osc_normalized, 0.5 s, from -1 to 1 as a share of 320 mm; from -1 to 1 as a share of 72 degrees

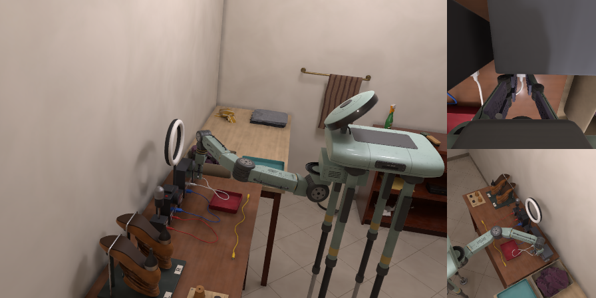R 851 -216 858, 7 -1 -100, 0 -100 1, 16. Base. Camera 466 1672 1921, 12 -90 -42, -98 -17 8

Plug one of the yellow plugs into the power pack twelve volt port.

[-0.004, 0.001, 0.005, 0.000, 0.002, 0.000, 0.55, 0.000, 0.000, 0.000]
